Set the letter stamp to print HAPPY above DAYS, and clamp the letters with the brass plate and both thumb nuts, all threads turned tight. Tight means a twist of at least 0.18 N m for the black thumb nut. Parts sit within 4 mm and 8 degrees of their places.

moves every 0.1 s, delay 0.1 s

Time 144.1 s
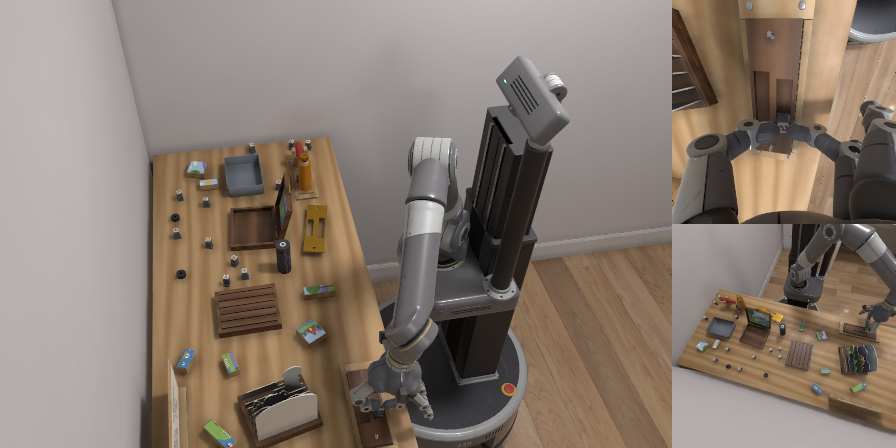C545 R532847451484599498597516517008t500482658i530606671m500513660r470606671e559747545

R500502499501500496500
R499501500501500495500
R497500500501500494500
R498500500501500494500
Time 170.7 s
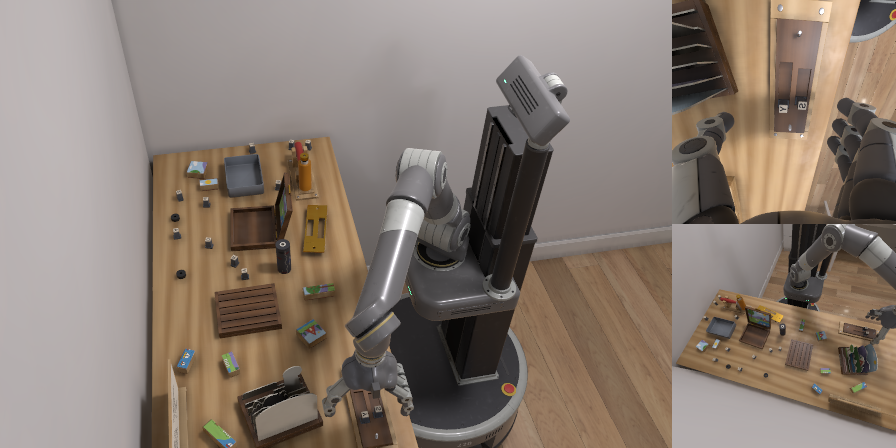C545 R523834446500600500598500519135t500420676i530578678m500578678r470577678e553752540

R479468518489507507500t500506499i500489500m500489500r500488500
R471473527484511509500t500506499i500489500m500488500r500488500
R465482533481514509500t500507499i500488500m500488500r500488500
R461488538481517509500t500508500i500488500m500488500r500488500
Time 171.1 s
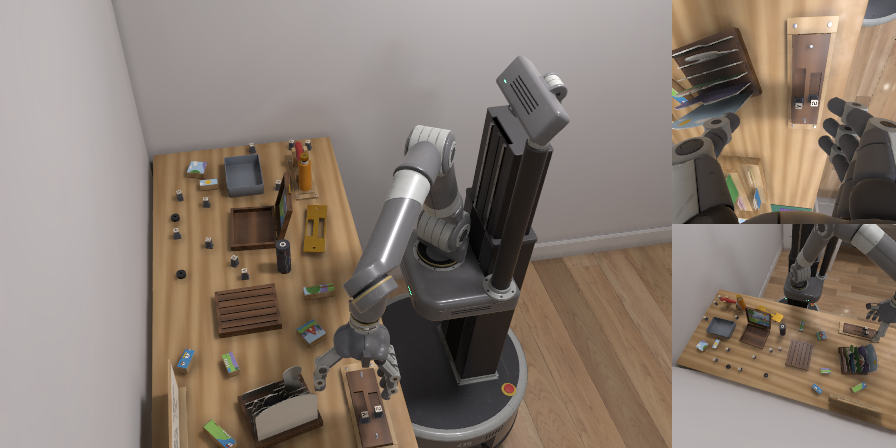C545 R514821453490598485599512507113t500427676i530564678m500564678r470563678e560744554

R459491542481519509500t500509500i500488500m500488500r500488500
R459494544481520509500t500510500i500488500m500488500r500488500
R459497546483520508500t500511500i500488500m500488500r500488500
R461498547485519506500t500511500i500488500m500488500r500488500
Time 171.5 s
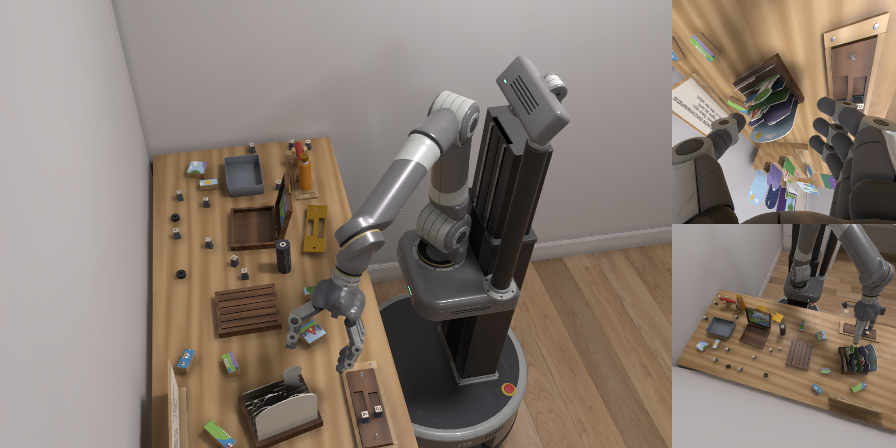C545 R496817471469588463594522474090t500436676i530550678m500549678r470548678e574738575

R462499548486519505500t500511500i500488500m500488500r500488500
R464499550488519504500t500510500i500488500m500488500r500488500
R466499550490519503500t500512500i500488500m500489500r500490500
R468500551492520501500t500512500i500495500m500495500r500495500
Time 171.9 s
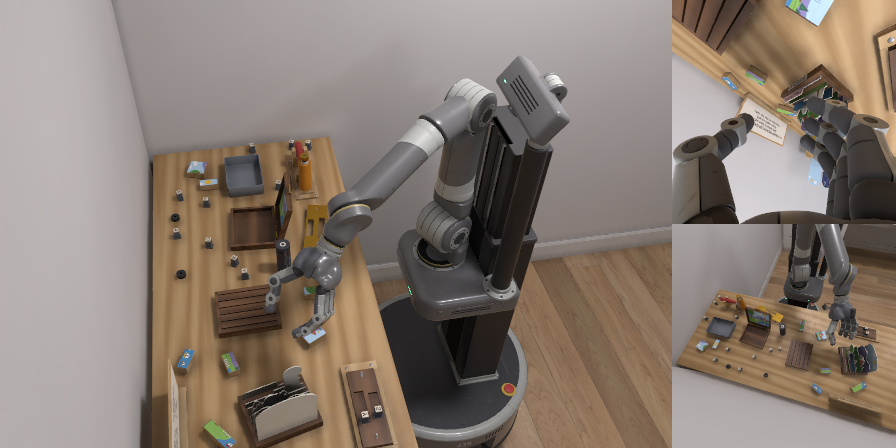C545 R479816492451576457580520444064t500448676i530536678m500535678r470534678e585738584

R470501552493520500500t500512500i500495500m500496500r500496500
R471501553493519499500t500512500r500498500
R473500554494519498500t500512500m500498500
R475501555495520497500t500505498i500496499m500496499r500497499
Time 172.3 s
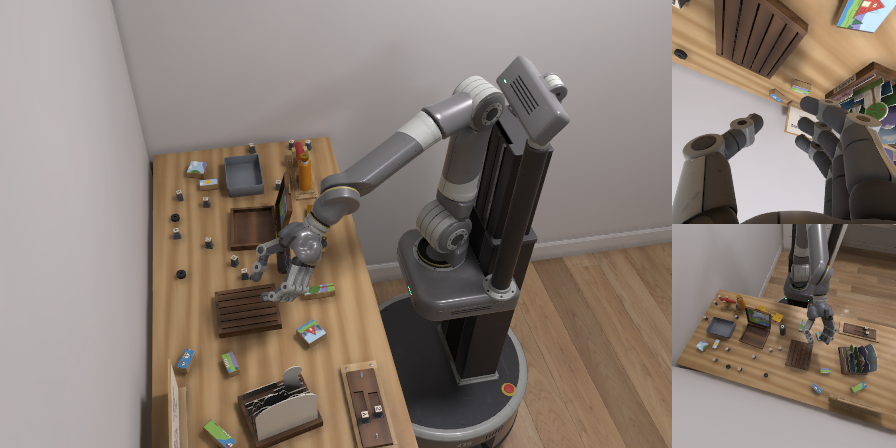C545 R465816515439571464560511420045t500461676i530529678m500529678r470528678e589738587

R477501556495520497500t500502500i500499500m500499500r500499500
R479501557495520498500t500504499i500498500m500498500r500498500
R481501558495519499500t500513497i500495499m500495499r500495499
R483501558495519500500t500503500i500501500m500501500r500501500
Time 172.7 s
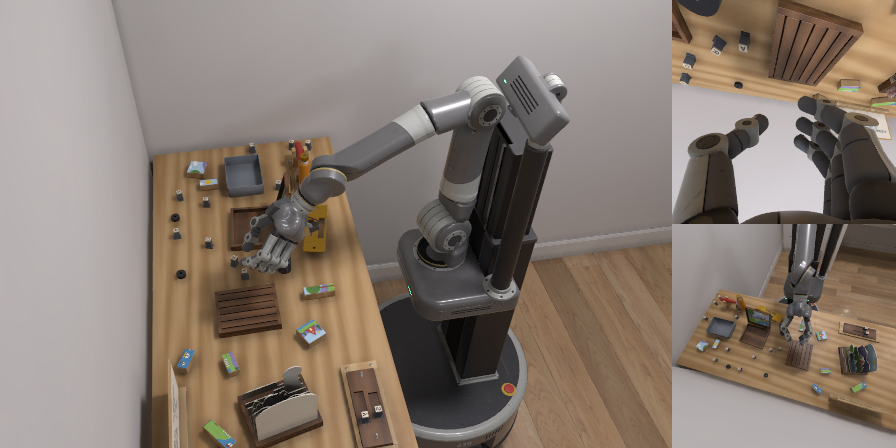C545 R454816541433571477533501406037t500467675i530526678m500527678r470526678e590738586

R485501558494520500500
R488501559494520501500
R490501560494520502500t500498501
R492502560494519502500
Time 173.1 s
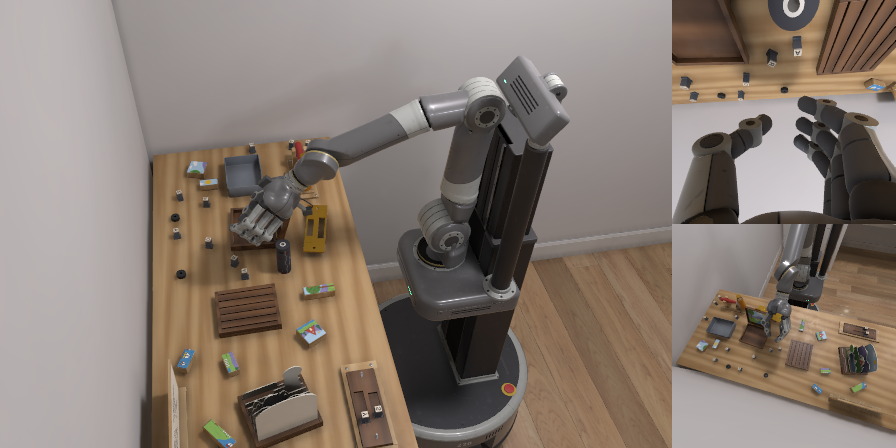C545 R448817567428569491504492400033t500471675i530527678m500527678r470527678e590738585

R494502560495519502500
R496502560495519501500
R498501560495519500500
R500502561495519498500
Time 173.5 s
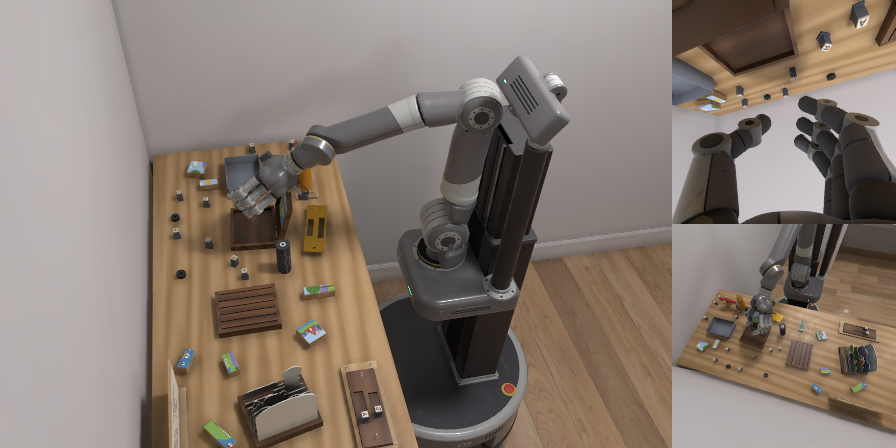C545 R445818594426567506476482405034t500470676i530527678m500527678r470527678e589738584

R502502560495520497500
R504502560495520496500
R506501560495520494500
R509502561495520492500
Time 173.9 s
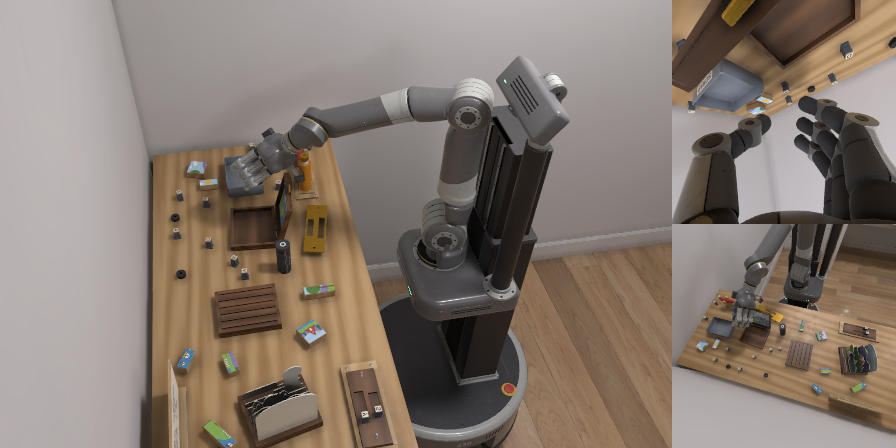C545 R446819621433571521448476418034t500470676i530527678m500527678r470527678e583738583

R510503560495520491500
R512503559495521490500
R514504558495521489500
R516505558495521487500
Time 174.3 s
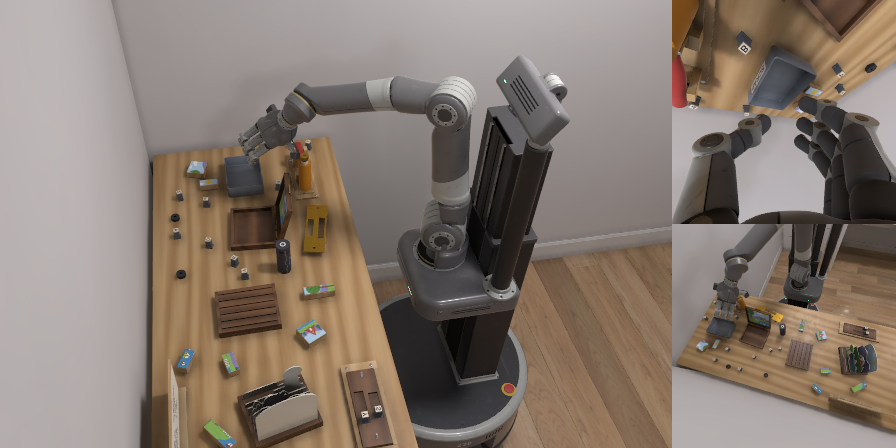C545 R451820648452582532423479440034t500470676i530527678m500527678r470527678e571738586

R517507557495521486500
R519509556495522485500
R520512554495521483500
R519516549495519483500
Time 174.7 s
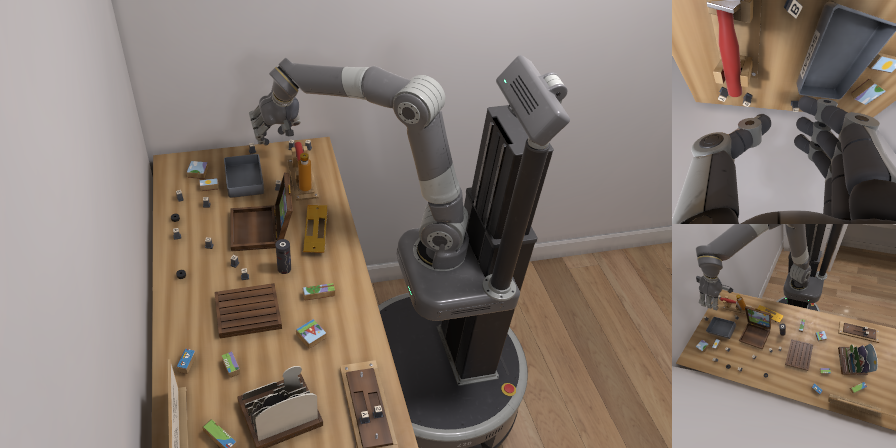C545 R460823674482592536405493470034t500470676i530527678m500527678r470527678e552742594

R517521542496516484500
R514525530498511487500
R509529518499506492500
R505525509500503496500
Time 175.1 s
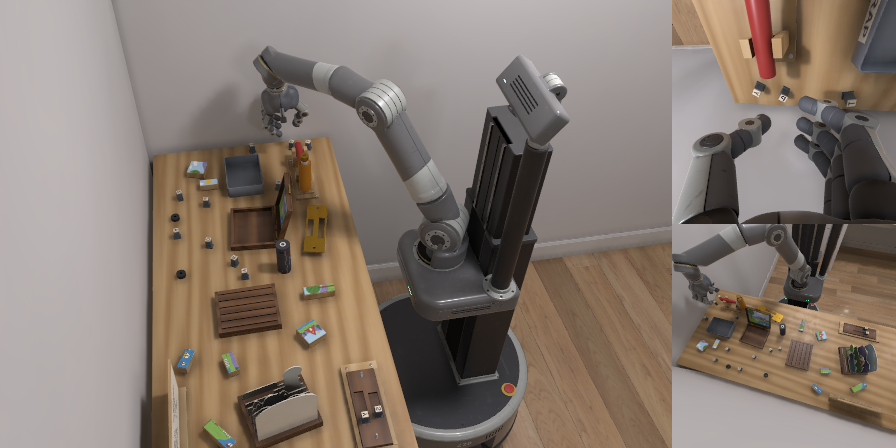C545 R468832692512595530401514493034t500470676i530527678m500527678r470527678e532753605

R502519503501501499500
R500512500
R500505499
R500503500
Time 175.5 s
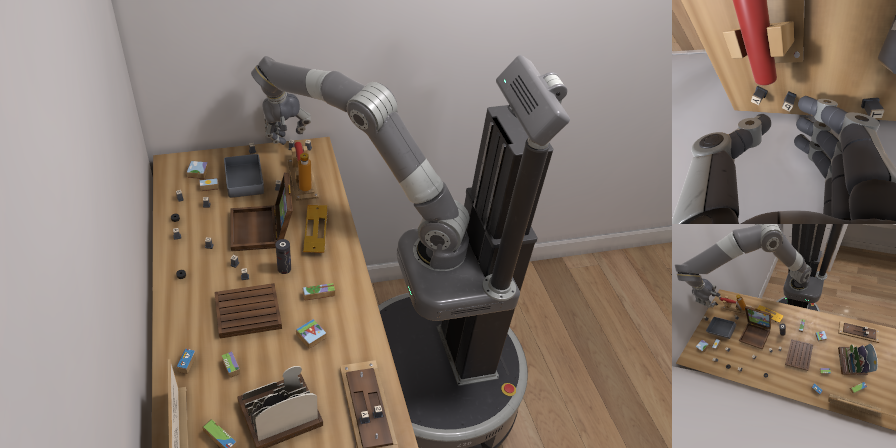C545 R470841695516594530402518496034t500470676i530527678m500527678r470527678e528756607

R500503500
R500503500
R500503499
hold
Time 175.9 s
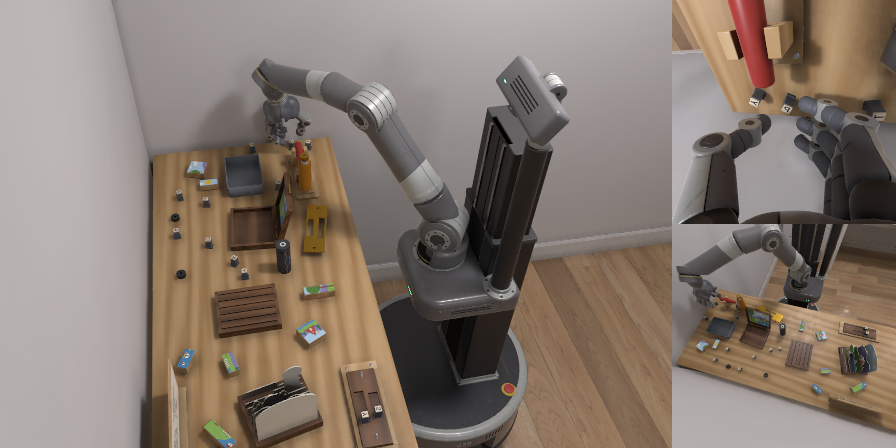C545 R470842695516594530402518496034t500470676i530527678m500527678r470527678e528756607

R500500500
hold
hold
R500507500t500502500i500498500m500498500r500498500
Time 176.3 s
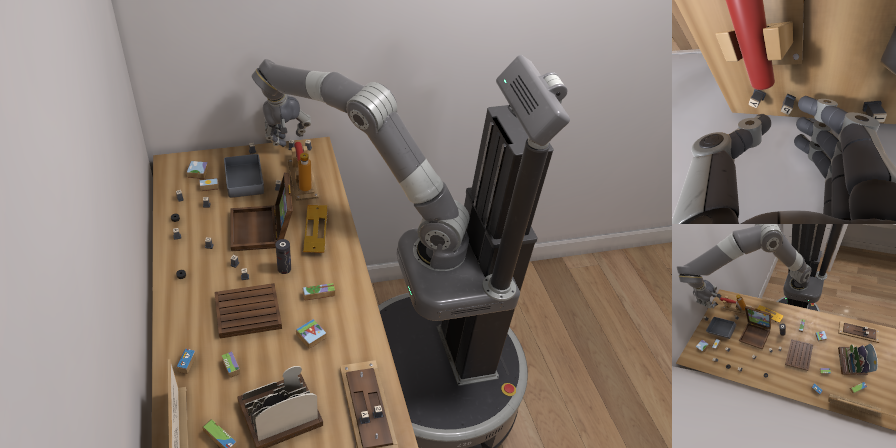C545 R470843695516594530402518496034t500470676i530527678m500527678r470527678e528756607

R501515499500499500500i500499500m500499500r500499500
R501518499t500510497i500495499m500495499r500495499
R501516499t500503499i500499500m500499500r500499500
R500512500t500510497i500494499m500495499r500495499
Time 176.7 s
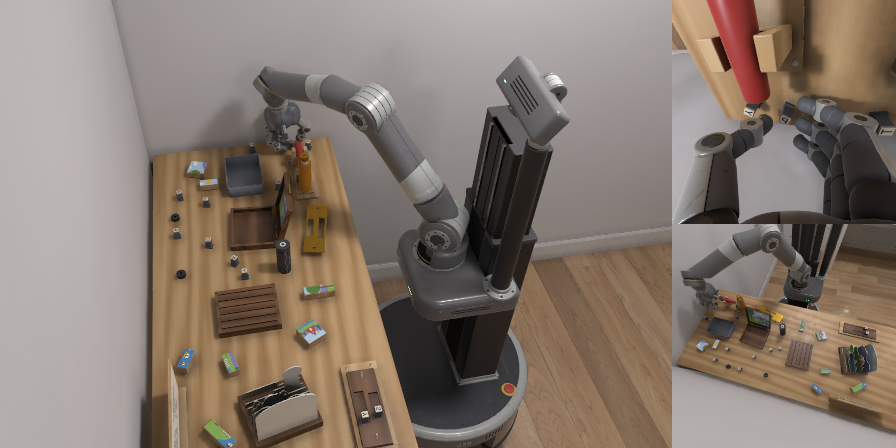C545 R470849694515594530402518495027t500475675i530525678m500525678r470525677e528757607

R500508500t500500501i500499500m500499500r500500501
R501505500t500506499i500497500m500496500r500497500
Rt500495502i500503502m500502501r500502501
Ri500504502m500502501
